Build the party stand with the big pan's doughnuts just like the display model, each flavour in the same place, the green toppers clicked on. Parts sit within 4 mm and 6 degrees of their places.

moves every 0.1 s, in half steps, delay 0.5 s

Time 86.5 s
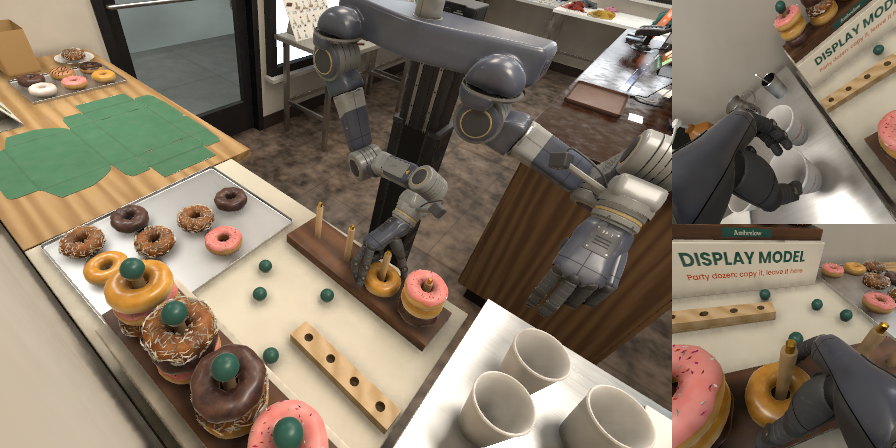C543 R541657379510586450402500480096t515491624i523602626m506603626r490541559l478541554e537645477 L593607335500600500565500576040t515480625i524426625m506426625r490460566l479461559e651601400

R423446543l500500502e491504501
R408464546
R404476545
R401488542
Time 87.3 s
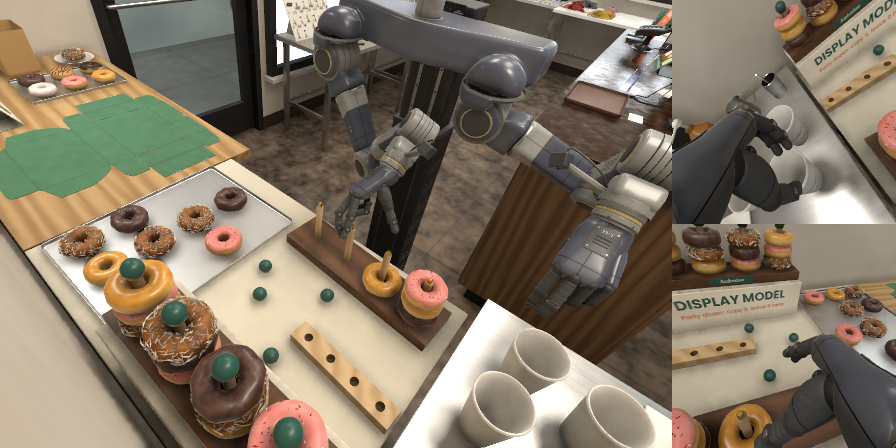C543 R527629389511586450402500480096t515488623i523604625m506606625r490540566l478539559e539642473 L593607335500600500565500576040t515480625i524426625m506426625r490460566l479461559e651601400

R399508539
R397512538e474510509
R397516538e474510509
R400518537e470510507
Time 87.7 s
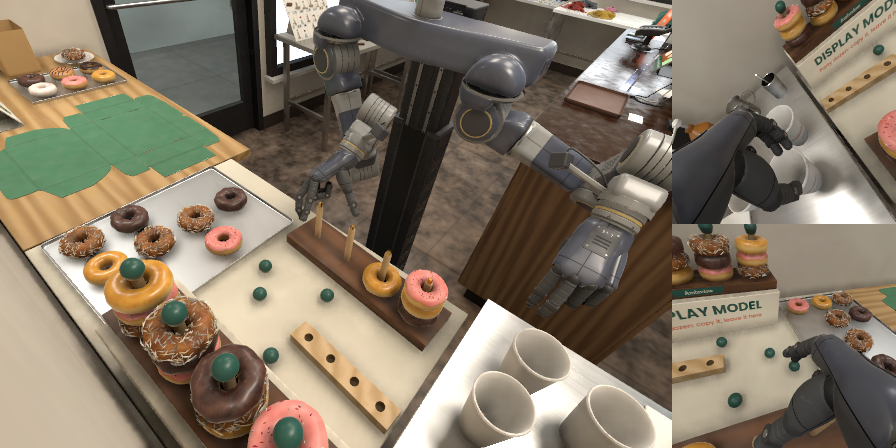C543 R505627397511586450402500480096t515488623i523604625m506606625r490540566l478539559e531646474 L593607335500600500565500576040t515480625i524426625m506426625r490460566l479461559e651601400

R400522537e471508505
R400526537e472506502
R400528535
R402530536
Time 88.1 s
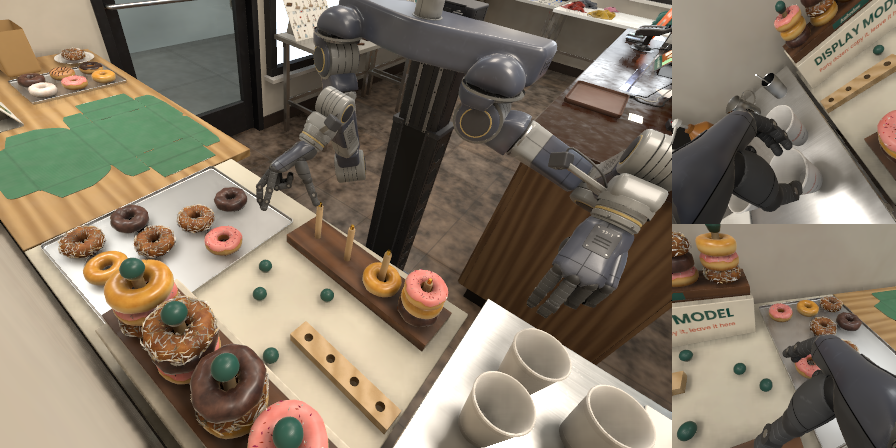C543 R483629405511587451402500479096t515488623i523604625m506606625r490540566l478539559e524649476 L593607335500600500565500576040t515480625i524426625m506426625r490460566l479461559e651601401

R403534534
R403540534
R405542533
R415544529
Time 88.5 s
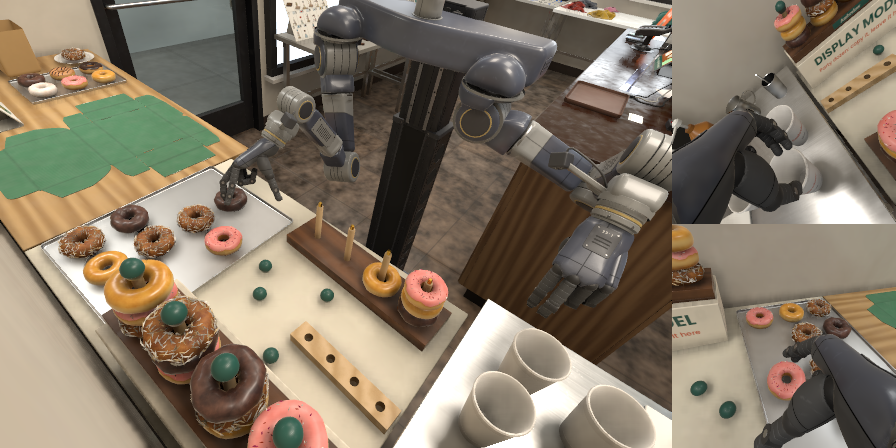C543 R461634413511587452402500479096t515488623i523604625m506606625r490540566l478539559e518651477 L593607335500600500565500576040t515480625i524426625m506426625r490460566l479461559e651601401

R427542525
R446532518
R465520512
R483510507
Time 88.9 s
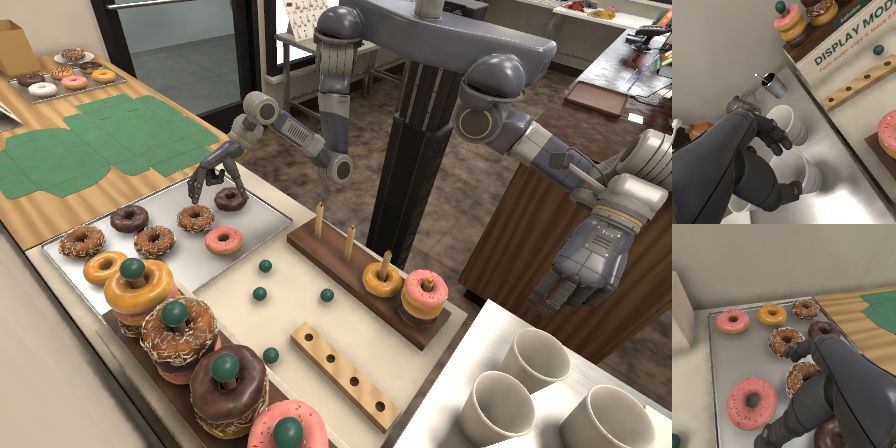C543 R442641419511587452402500479096t515488623i523604625m506606625r490540566l478539559e511651475 L593607335500600500565500576040t515480625i524426625m506426625r490460566l479461559e651601401

hold
hold
hold
hold
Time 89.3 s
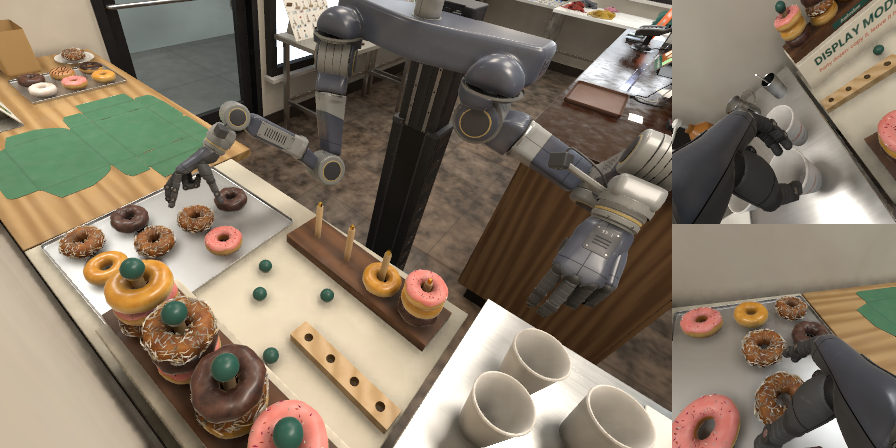C543 R424650425511587451402500479096t515488623i523604625m506606625r490540566l478539559e506650473 L593607335500600500565500576040t515480625i524426625m506426625r490460566l479461559e651601401

hold
R501500503
hold
hold
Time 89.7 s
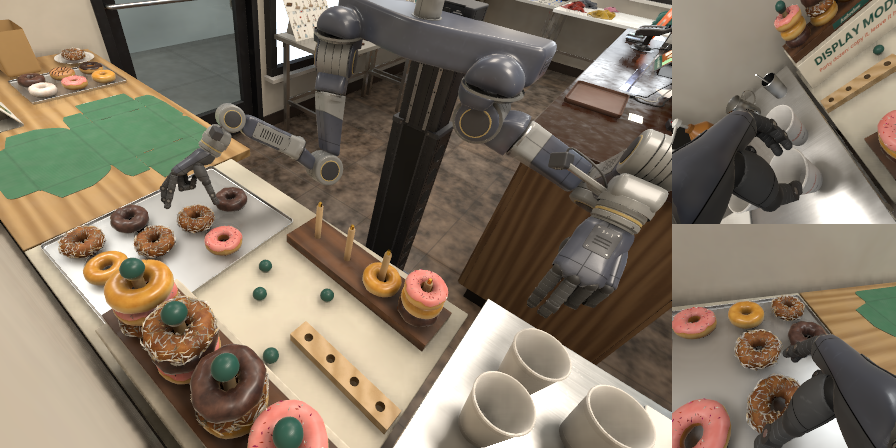C543 R421652425510587451402500480096t515488623i523604625m506606625r490540566l478539559e505650473 L593607335500600500565500576040t515480625i524426625m506426625r490460566l479461559e651601401

R499500504
hold
R499504502
R501522503498500499500
R501542504e515508524
R501550504
R499544502
R499532502
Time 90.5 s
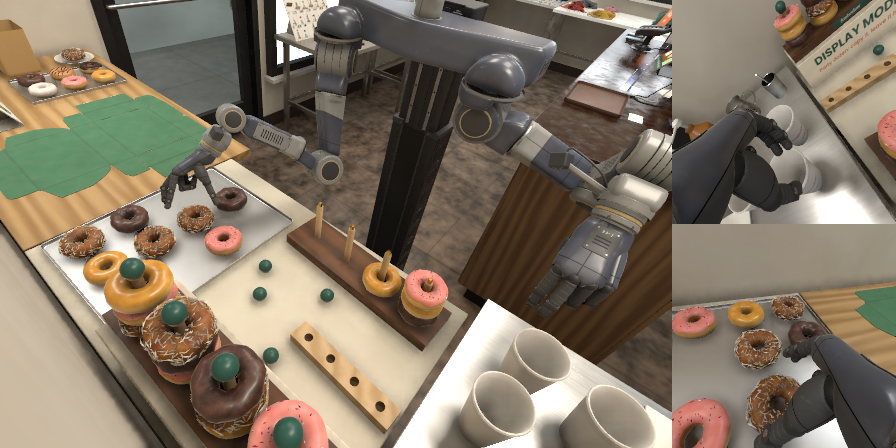C543 R421652425510587451402500480096t515488623i523604625m506606625r490540566l478539559e505650473 L593607335500600500565500576040t515480625i524426625m506426625r490460566l479461559e651601401

R499520502
hold
R501502503
hold
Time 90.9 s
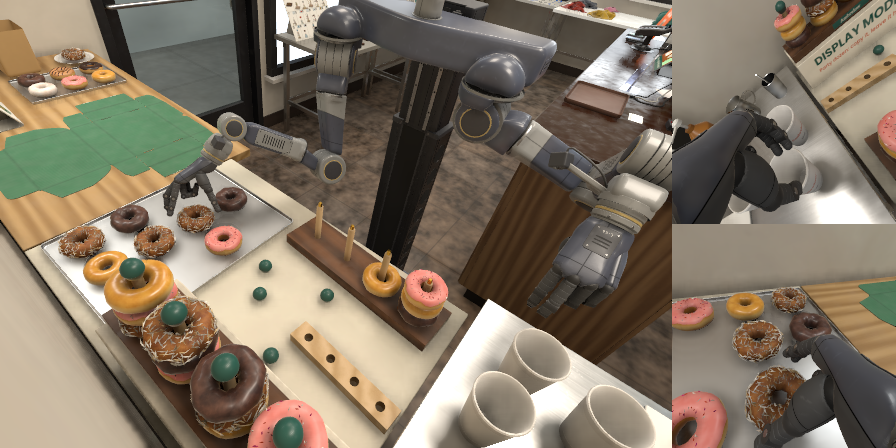C543 R422658426510587451402500480096t515488623i523604625m506606625r490540566l478539559e508652478 L593607335500600500565500576040t515480625i524426625m506426625r490460566l479461559e651601401

hold
R499500502t500504501i501496500m500495500
R499502502i501495500
Rt500504501i500497500m500495500
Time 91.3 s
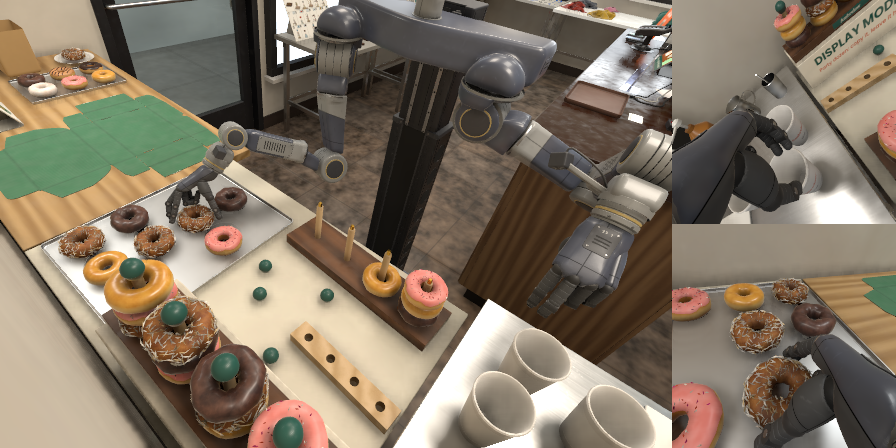C543 R422665425510587451402500480096t515488623i523604625m506606625r490540566l478539559e509653481 L593607335500600500565500576040t515480625i524426625m506426625r490460566l479461559e651601401

Rt500506500i500506498m500495500
Rt500501500m500495500
Rm500495500
Rt500503501i500503499m500499500
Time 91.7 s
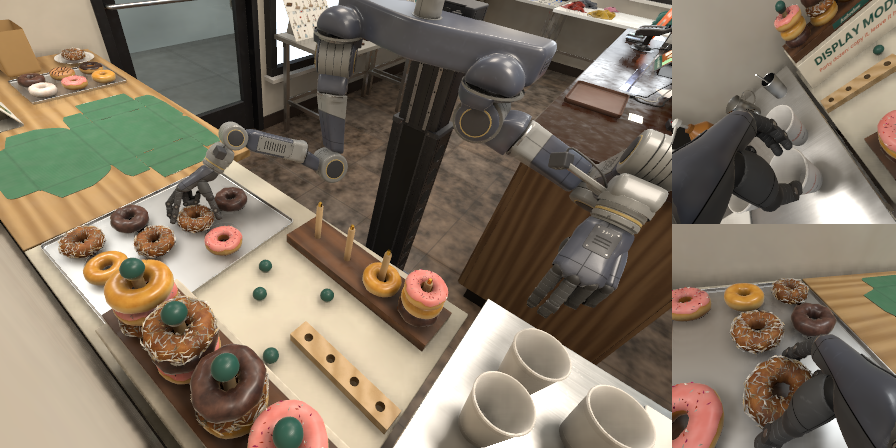C543 R422665425510586451402500480096t515489623i523602625m506605625r490540566l478539559e509653481 L593607335500600500565500576040t515480625i524426625m506426625r490460566l479461559e651601401

Rt500510502i500501500m500498501r500500498l501500499
Ri500499500m500497500r500500497l501500497
Rm500495500
Rt499505500r500500497l500500498
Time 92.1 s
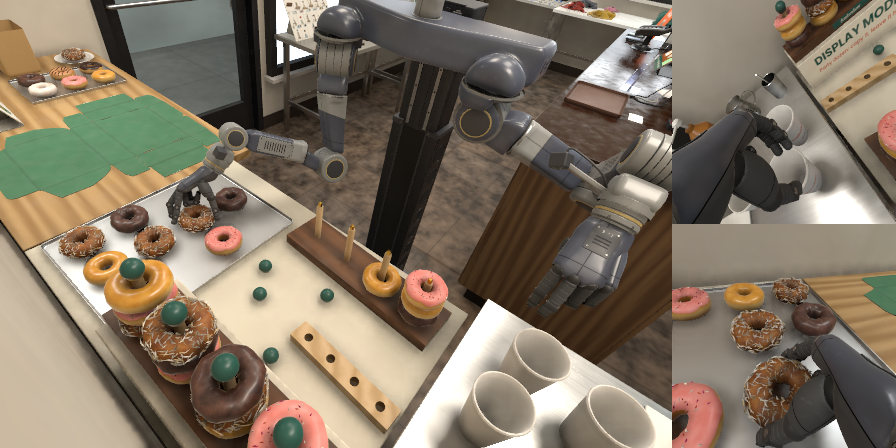C543 R422665425510586451402500480091t515493624i524600626m506598625r490540566l478539559e509653482 L593607335500600500565500576040t515480625i524426625m506426625r490460566l479461559e651601401

R499496502i500501500m500494500r500500497l500500498
R501474503l500500498
R508448501t500505500i500499500m500494500r500500497l500501498
R533434490
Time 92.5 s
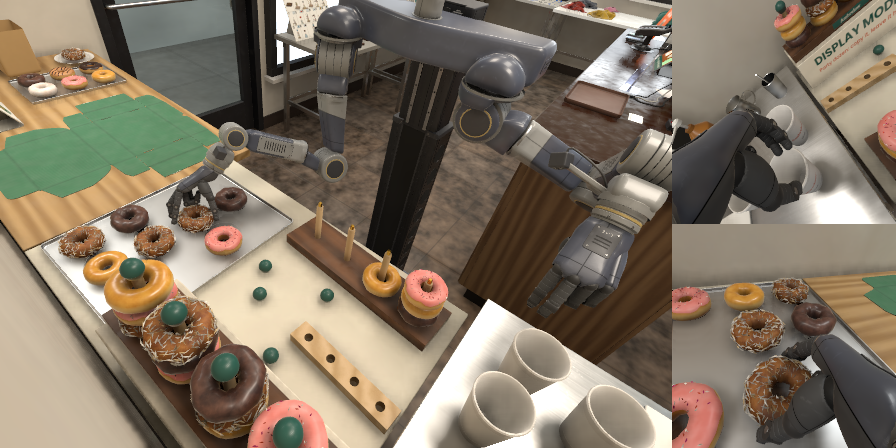C543 R422665425510587451402500480087t516497625i523599626m506598625r490540564l479539557e509653482 L593607335500600500565500576040t515480625i524426625m506426625r490460566l479461559e651601401

R559432479t500506501i500499500m500494500r499501498l500501498
R579442469
R591454464t500507501i500499500m500493500r500501499
R598464464
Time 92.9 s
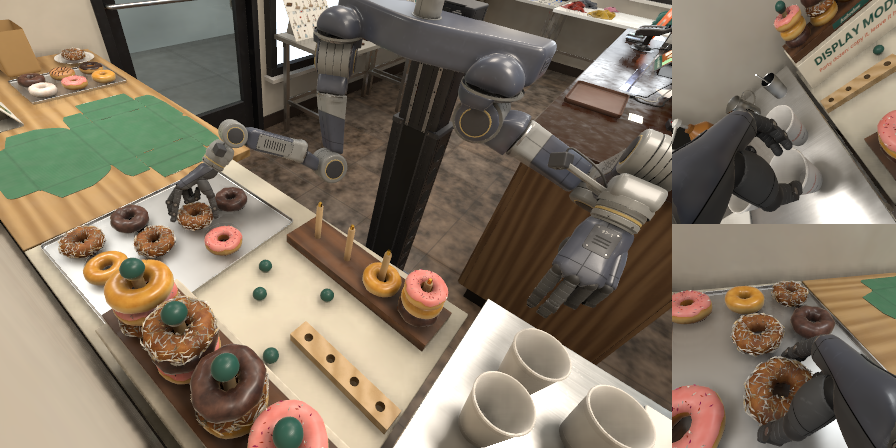C543 R422661425510586451402500480086t515497624i523600626m506597625r490540560l479540554e508653480 L593607335500600500565500576040t515480625i524426625m506426625r490460566l479461559e651601401

R600468465e527502513
R600470463
R600470463
R598470462
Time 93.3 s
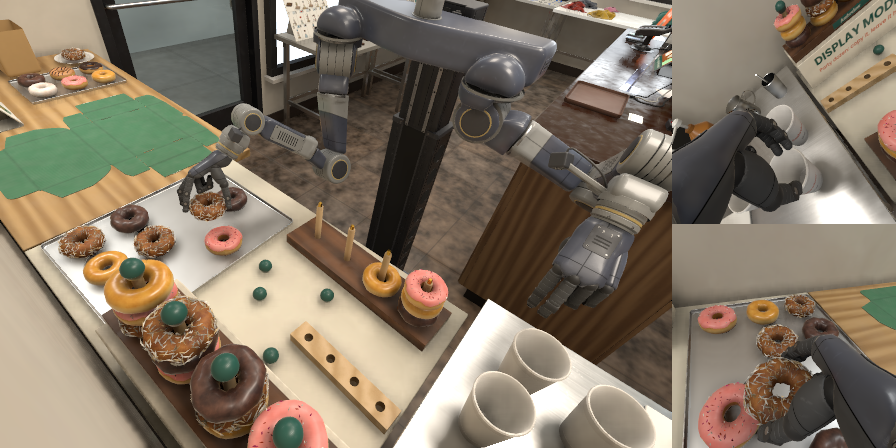C543 R436648420510586451402500480084t515498625i523599626m506596625r490541558l478541552e510652479 L593607335500600500565500576040t515480625i524426625m506426625r490460566l479461559e651601401

R598468462
R598468464
R600468465
R600468465
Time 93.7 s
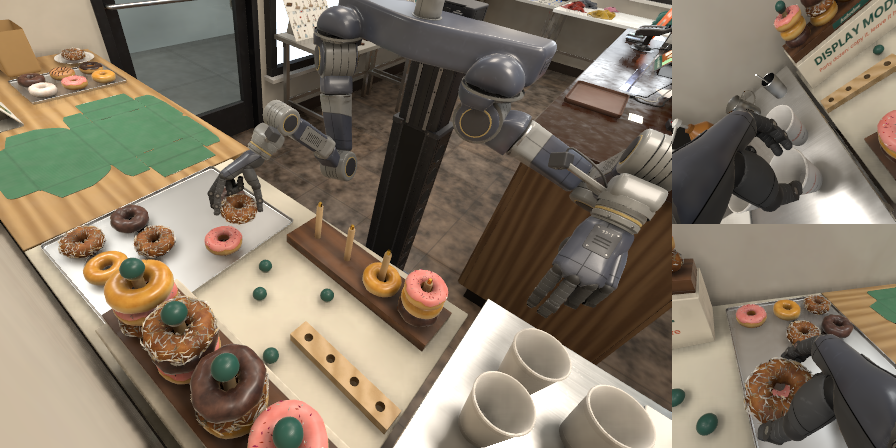C543 R458641411510586451402500480082t515499625i523597626m506595625r490541558l478541552e516653483 L593607335500600500565500576040t515480625i524426625m506426625r490460566l479461559e651601401

R600470463e545476470
R600472463
R601472465
R601476465500498500500
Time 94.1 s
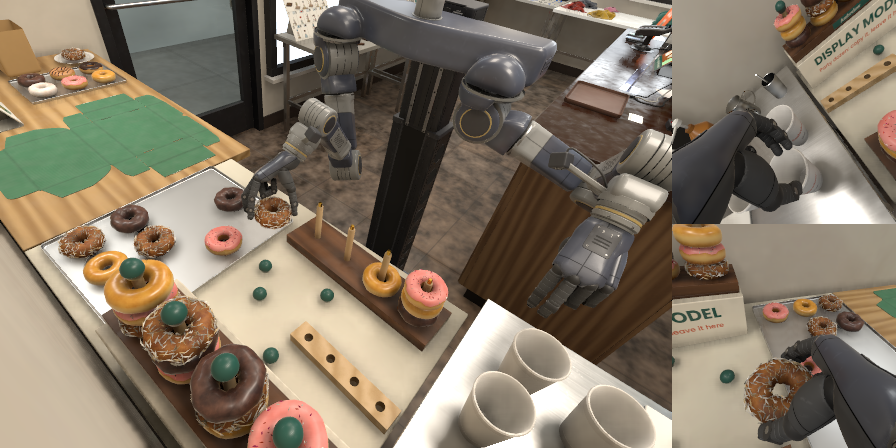C543 R479635403510586451402500480082t515500625i523598626m506595625r490541558l478541552e521651480 L593607335500600500565500576040t515480625i524426625m506426625r490460566l479461559e651601401

R602480463
R602486463
R601490465
R596498468
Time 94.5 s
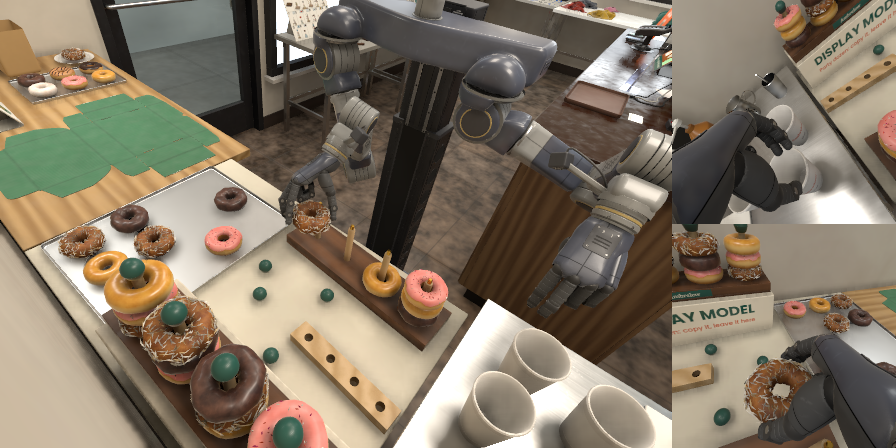C543 R501628394510586451402500480081t515500625i523598626m506594625r490541558l478541552e530646474 L593607334500600500565500576040t515480625i524426625m506426625r490460566l479461559e651601401

R584504473e536472493
R563506480
R540504488
R518502495
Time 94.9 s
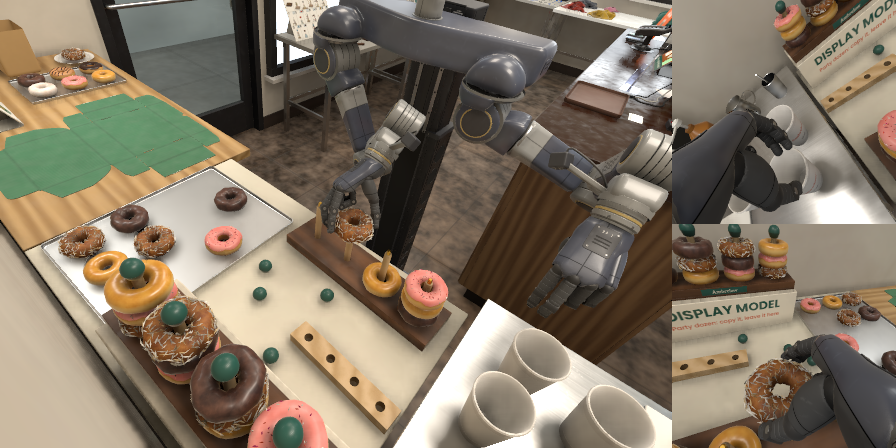C543 R524625386510587451402500479081t515500625i523598626m506594625r490541558l478541552e539640469 L593607335500600500565500576040t515480625i524426625m506426625r490460566l479461559e651601401

R506500502
hold
hold
R499520502
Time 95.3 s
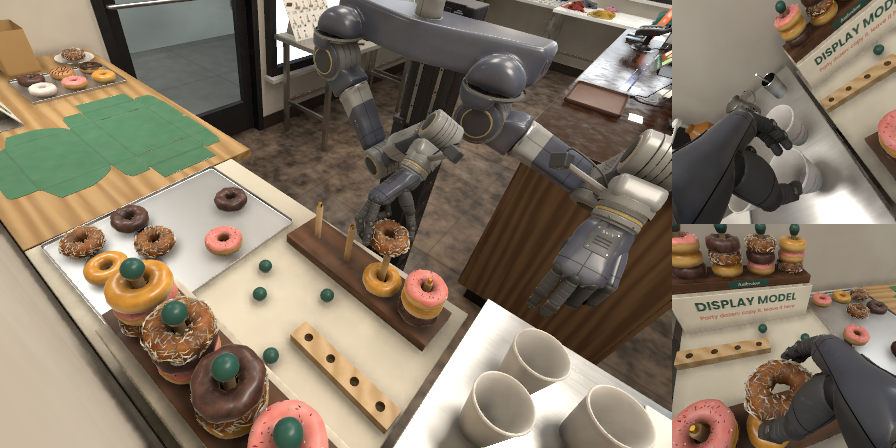C543 R540626380510587451402500479081t515500625i523598626m506594625r490541558l478541552e546635467 L593607335500600500565500576040t515480625i524426625m506426625r490460566l479461559e651601400

R500542500
R500562500
R499572502
R499572504
R499564504
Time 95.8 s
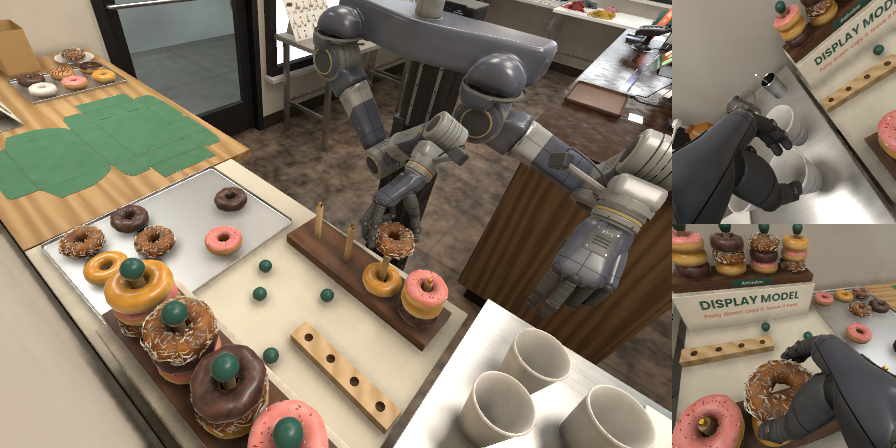C543 R542626379511586451402500479080t515500625i523598626m506594625r490541558l478541552e547634467 L593607335500600500565500576040t515480625i524426625m506426625r490460566l479461559e651601400

R499550504
R499532504
R499514502
hold
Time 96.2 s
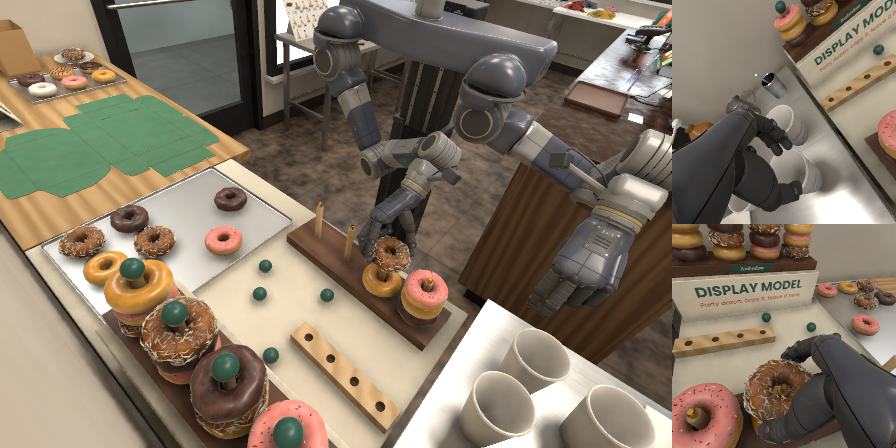C543 R542639379511586451402500479080t515500625i523598626m506594625r490541558l478541552e543639471 L593607335500600500565500576040t515480625i524426625m506426625r490460566l479461559e651601400

hold
hold
hold
hold
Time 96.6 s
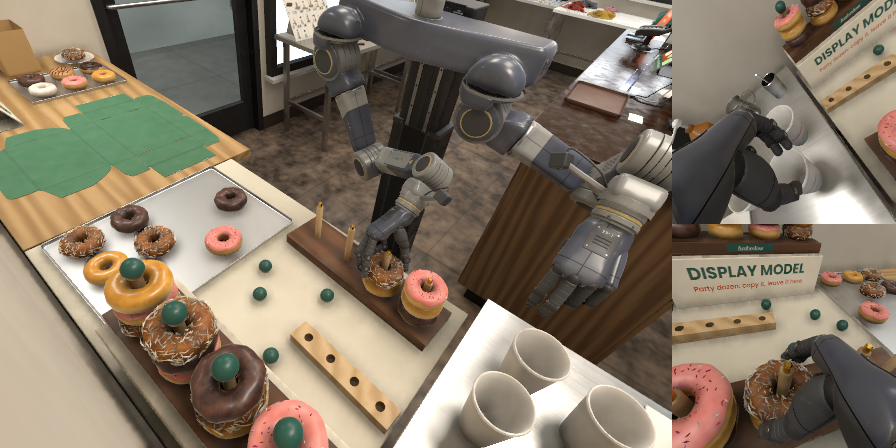C543 R542650379511586451402500479080t515500625i523598626m506594625r490541558l478541552e539643475 L593607335500600500565500576040t515480625i524426625m506426625r490460566l479461559e651601400

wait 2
Rt500502500m500498500
Rt499500500m500499500
R499500504t500498500i500502500m500502500
Rt500497500i500503500m500503500
Rt500496500i500504499m500504500
R501496503t500492499i500504499m500510500r500500502l500500502
R501478503t500492499i500504499m500510500
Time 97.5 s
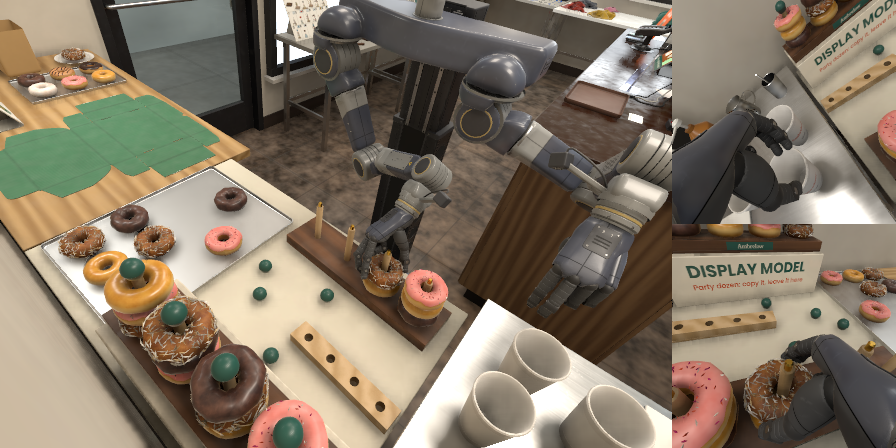C543 R542651379511586451402500479081t515500625i523598626m506594625r490541558l478541552e539643475 L593607335500600500565500576040t515480625i524426625m506426625r490460566l479461559e651601400

R499458504r500499506l501497503
R496440507t500497499i500503499m500502500l501498503
R489432515r500499505l501499503
R472434535l500500502e511494497
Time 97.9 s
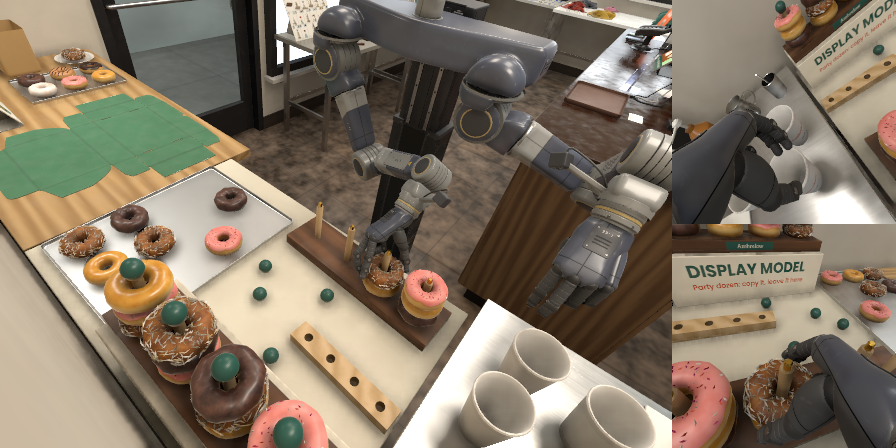C543 R542651379511586451402500479089t515496625i523600626m506598625r490541558l478541552e539643476 L593607335500600500565500576040t515480625i524426625m506426625r490460566l479461559e651601400

R453442556l500500502
R436460568
R426478573l500500501
R422492574l500500501
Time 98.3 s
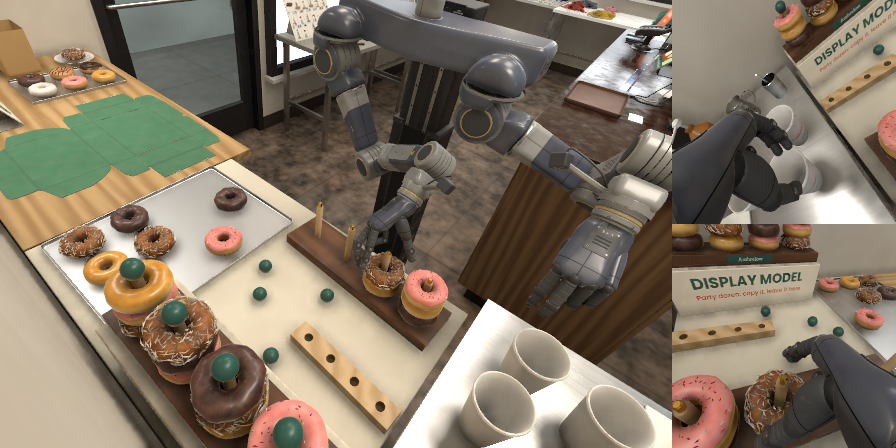C543 R541641379511586451402500479096t515489623i523604625m506606625r490540564l479539556e541641473 L593607334500600500565500576040t515480625i524426625m506426625r490460566l479461559e651601400

R420500571
R419508569
R417512568
R416514565
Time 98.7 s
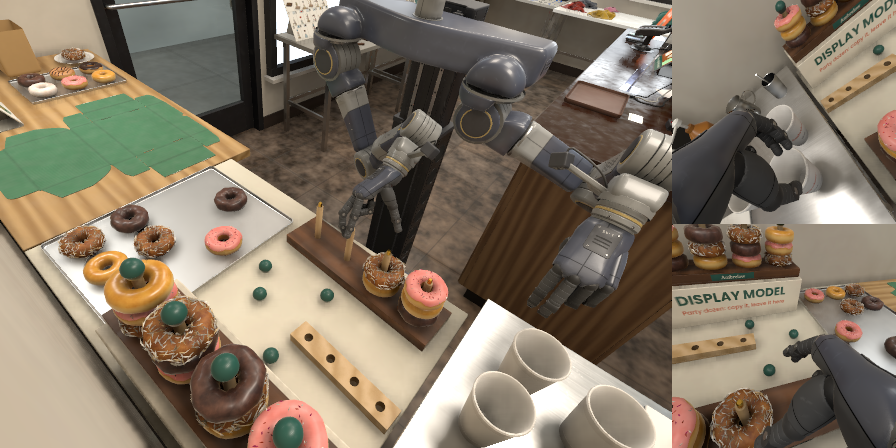C543 R530630391511586451402500479096t515488623i523605624m506606625r490540566l479539558e540642475 L593607335500600500565500576040t515480625i524426625m506426625r490460566l479461559e651601400

R417518564
R415520561
R414522558
R413524556
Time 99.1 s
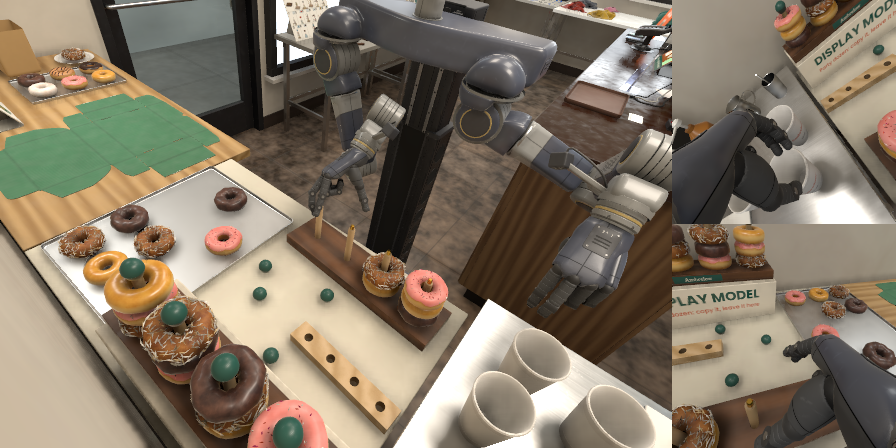C543 R513631406511586451402500479096t515488623i523605624m506606625r490540566l479539559e531649482 L593607335500600500565500576040t515480625i524426625m506426625r490460566l479461559e651601400

R411524555
R411526553
R412526552500502500500e462488586
R410528551e474484582
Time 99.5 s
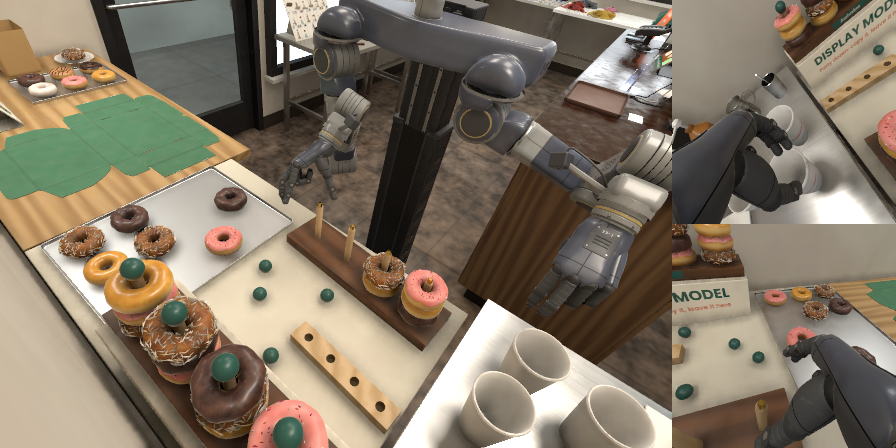C543 R494635419511586451402500479096t515488623i523605624m506606625r490540566l479539559e518655494 L593607335500600500565500576040t515480625i524426625m506426625r490460566l479461559e651601400

R409528548e488484570
R409528548
R412528545
R417526543e510496514
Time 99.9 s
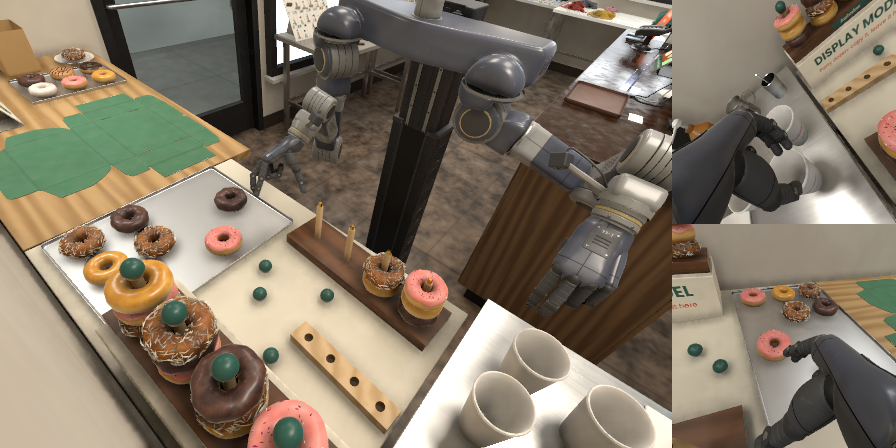C543 R475641431511587451402500479096t515488623i523605624m506606625r490540566l479539559e507656510 L593607335500600500565500576040t515480625i524426625m506426625r490460566l479461559e651601400

R427522537e506500500
R445516528e503504490
R465510518
R484504510
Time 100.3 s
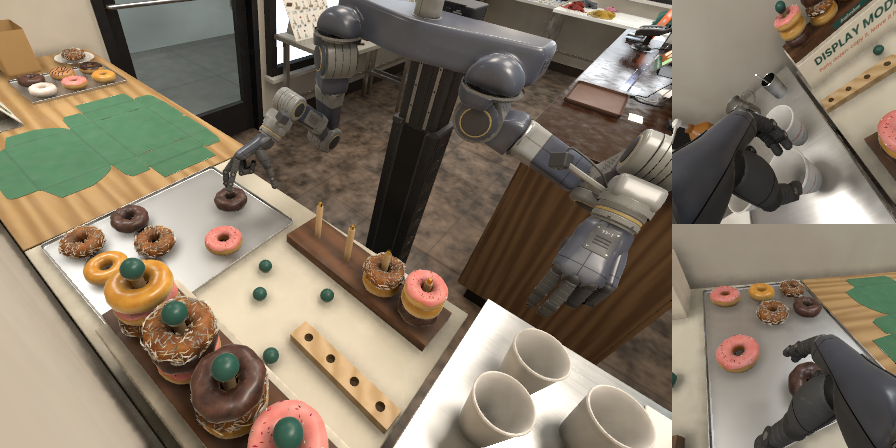C543 R455647441511587451402500479096t515488623i523605624m506606625r490540566l479539559e504652525 L593607335500600500565500576040t515480625i524426625m506426625r490460566l479461559e651601400

R496500505
hold
hold
R499500502
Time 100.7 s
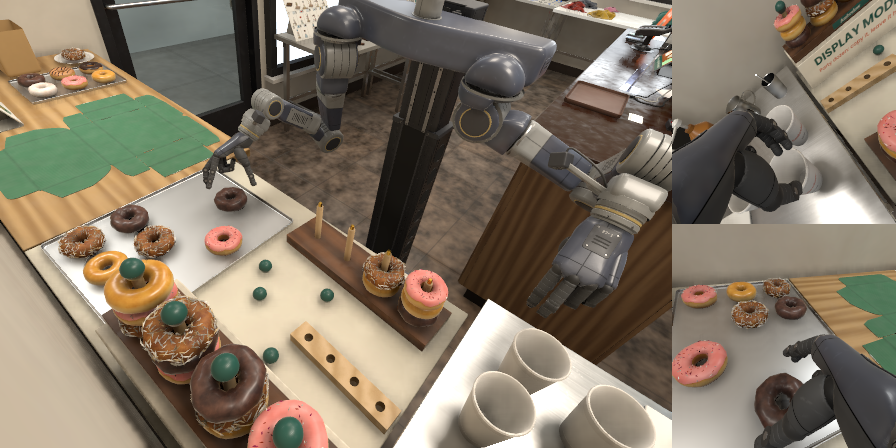C543 R441651447511587451402500479096t515488623i523605624m506606625r490540566l479539559e506652525 L593607335500600500565500576040t515480625i524426625m506426625r490460566l479461559e651601400

hold
hold
R500502500
hold
hold
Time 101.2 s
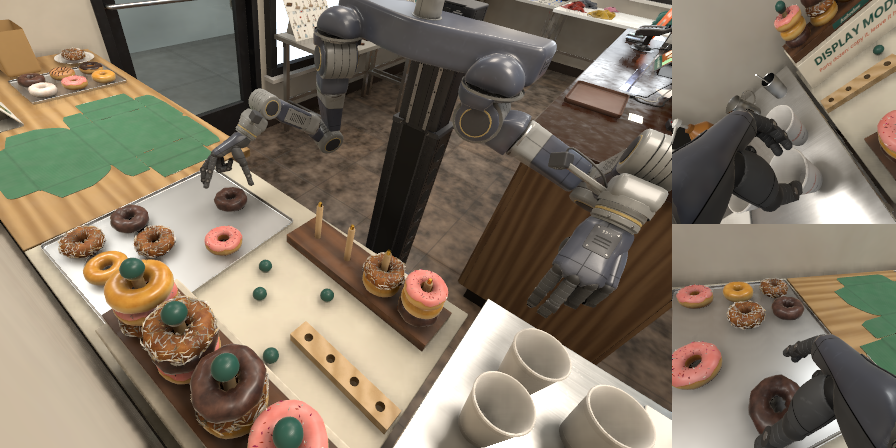C543 R440652448510587451402500479096t515488623i523605624m506606625r490540566l479539559e506653525 L593607335500600500565500576040t515480625i524426625m506426625r490460566l479461559e651601400

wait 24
R501520504
R503542505
R503550505
R501544504
R501532503
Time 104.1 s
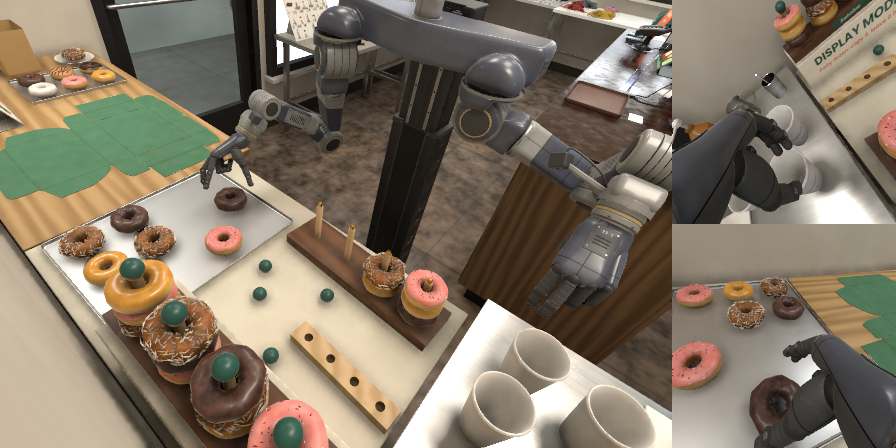C543 R440652448510587451402500479096t515488623i523605624m506606625r490540566l479539559e506653525 L593607335500600500565500576040t515480625i524426625m506426625r490460566l479461559e651601400

R501520503
R501508503
hold
R499500502
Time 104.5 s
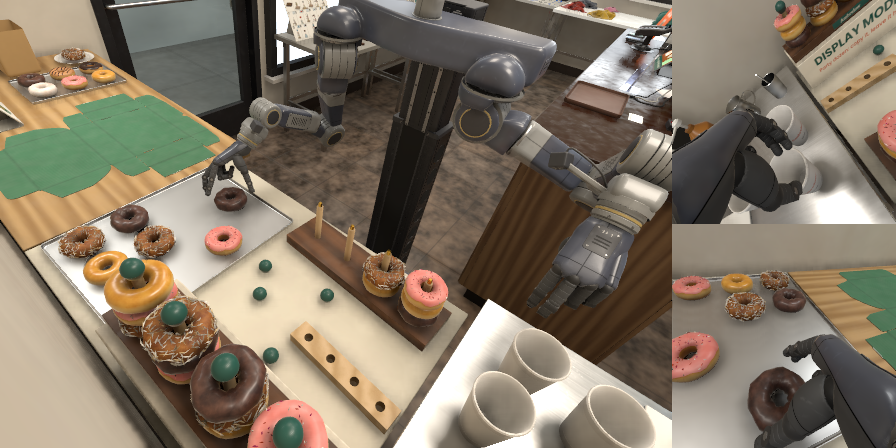C543 R440659448510587451402500479096t515488623i523605624m506606625r490540566l479539559e507650532 L593607335500600500565500576040t515480625i524426625m506426625r490460566l479461559e651601400

hold
hold
hold
Rt500506502i500497501m500497500
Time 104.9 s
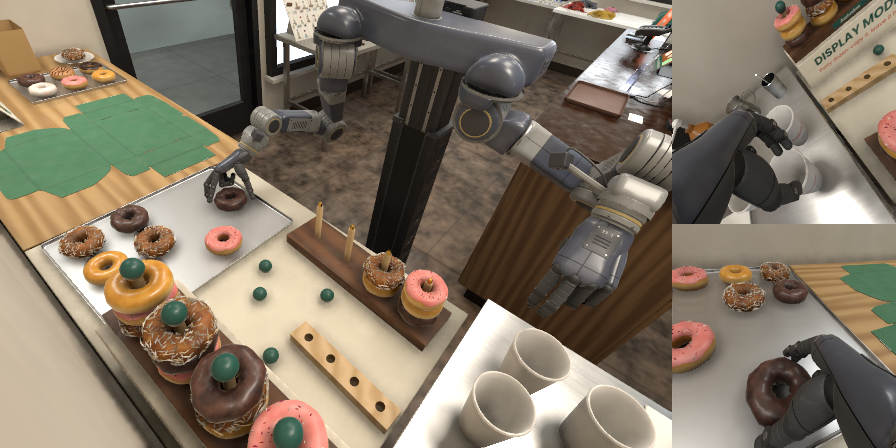C543 R440664448511587451402500479096t515488623i523605624m506606625r490540566l479539559e508648536 L593607335500600500565500576040t515480625i524426625m506426625r490460566l479461559e651601400

R501502503t500510502i500495501m500495500
Rm500495500
Rt500504500i500495500m500495500
Rt500497500i501500500m500495500
R499498502i500501500m500495500
Rt500504500i500498500m501500500
Rt501511501i500495501m500499500r500501498l500501499
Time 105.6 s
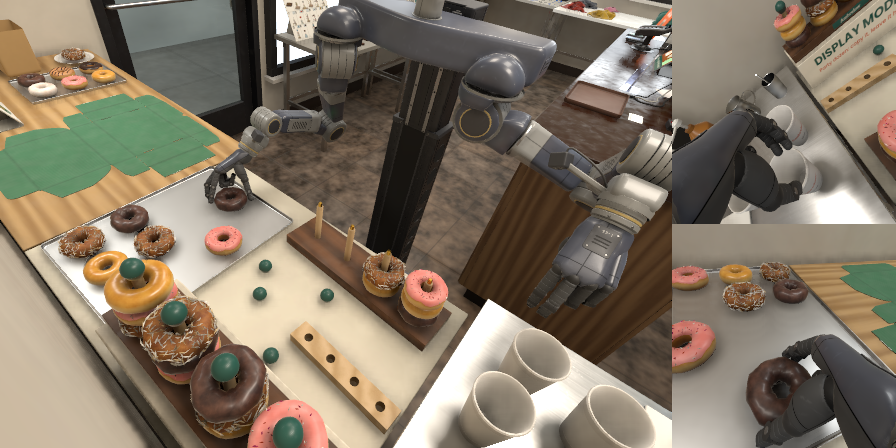C543 R440665448510587451402500479092t515495625i523601626m506603625r490540566l479539559e508648536 L593607335500600500565500576040t515480625i524426625m506426625r490460566l479461559e651601400

Rt500511501i500495501r500500497l501500497
Rt500507501m500496501l501501497
Ri500495501r500500497
R499496502r500500497l500500498
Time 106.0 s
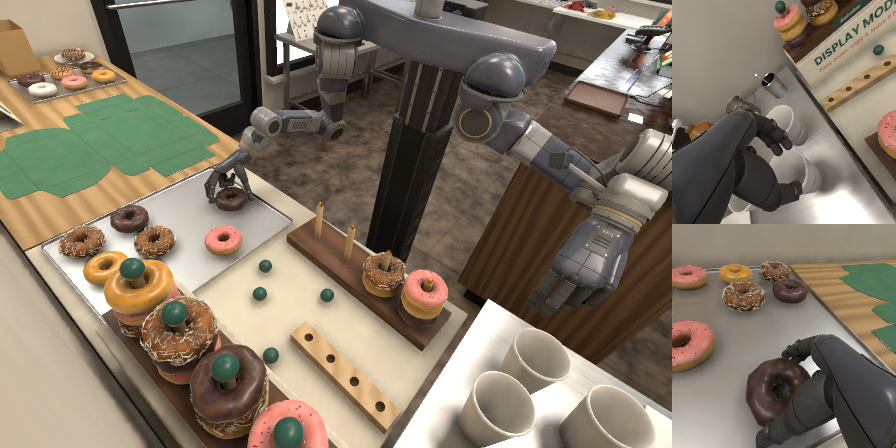C543 R440665448510587451402500479092t515493624i524601625m506598625r490540566l479539559e508648536 L593607335500600500565500576040t515480625i524426625m506426625r490460566l479461559e651601400

R501476503m500496500l500500498e494504492
R505450497r500500497l500500498e492512472
R522432478e493526437
R539424458r499501498l500501498
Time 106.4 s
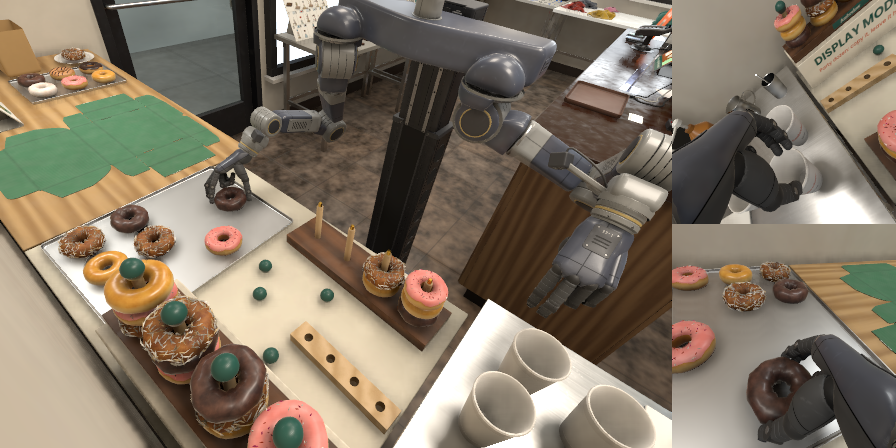C543 R440665448510587451402500479085t515498625i524598626m506599626r491540563l479539556e508648536 L593607335500600500565500576040t515480625i524426625m506426625r490460566l479461559e651601400

R555430446
R566440439
R571448437t501505501r500502499l500501499
R575454436
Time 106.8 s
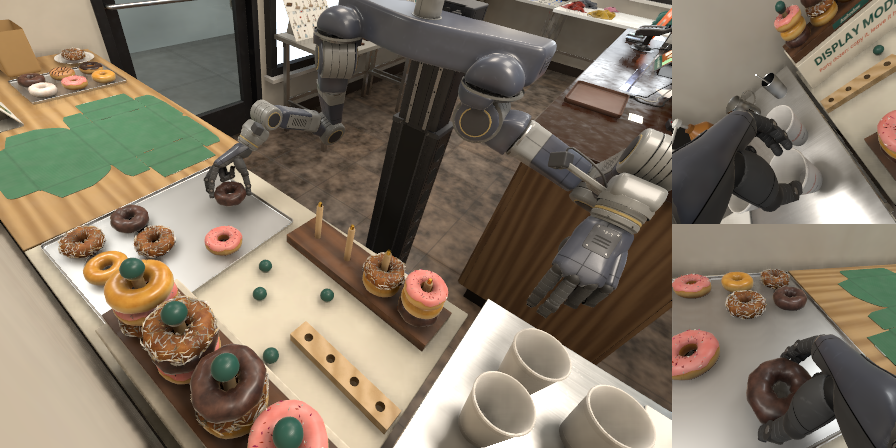C543 R441658447510587451402500480084t514499625i524597626m506598626r491540559l479540554e507649533 L593607335500600500565500576040t515480625i524426625m506426625r490460566l479461559e651601400

R577460437e549488413
R579462437e551482426
R581464438e551478439
R582466440e548476450
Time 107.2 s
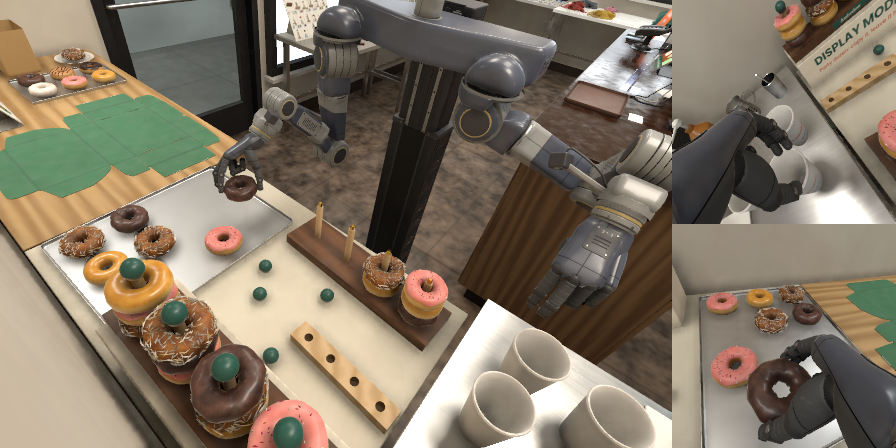C543 R453643434510586451402500480083t514499625i524597626m506597626r490541558l479541552e510656508 L593607334500600500565500576040t515480625i524426625m506426625r490460566l479461559e651601400

R584470441e547476458
R585472443e545476464
R587474446e543474470
R589476447i499498500e544474474
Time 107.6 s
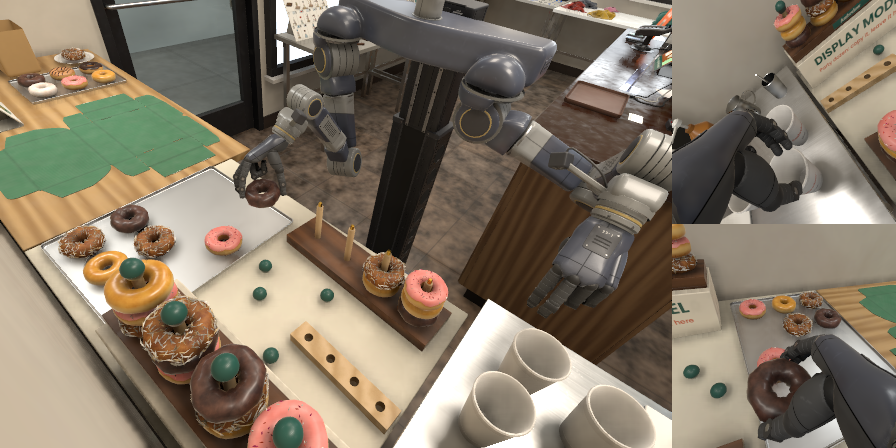C543 R470635420510586451402500480082t515500625i524596626m506597626r490543557l478541552e521653489 L593607335500600500565500576040t515480625i524426625m506426625r490460566l479461559e651601401

R592480448
R594482450t500503500
R595486453i500498500
R596490455t500503500
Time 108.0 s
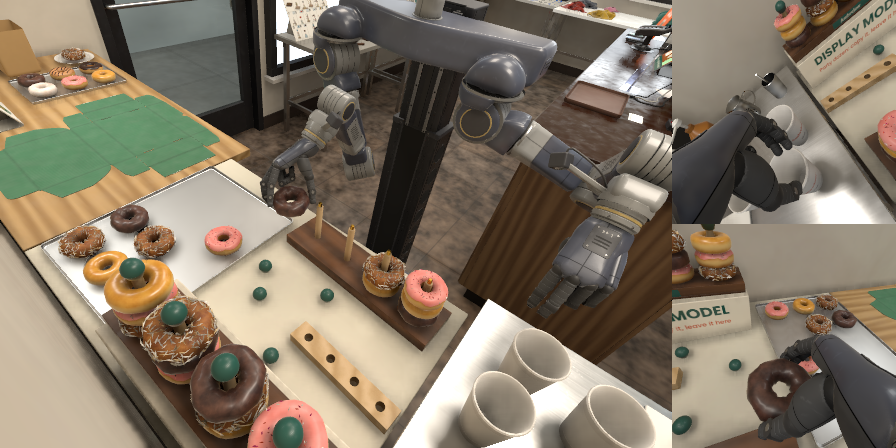C543 R489628407510587451402500480081t515500626i524596626m506597626r490543557l478541552e531648479 L593607335500600500565500576040t515480625i524426625m506426625r490460566l479461559e651601401

R596494455t500504500i500498500m500497500
R596498457i500497500e537470491
R590504462
R581508465t500505500
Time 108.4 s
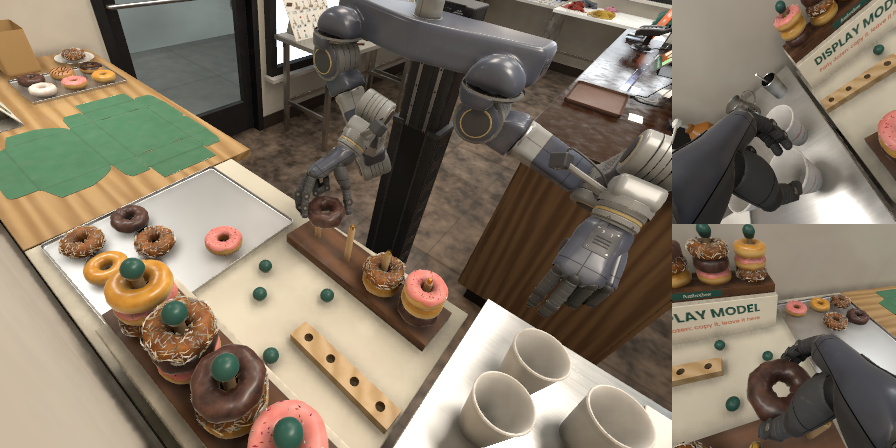C543 R509624395510587451402500480081t515501625i523596626m506597626r490543557l478541552e540642474 L593607335500600500565500576040t515480625i524426625m506426625r490460566l479461559e651601400

R559510475i500497501m500497500
R537506484
R516502495t501506501i500496501m500496500
hold
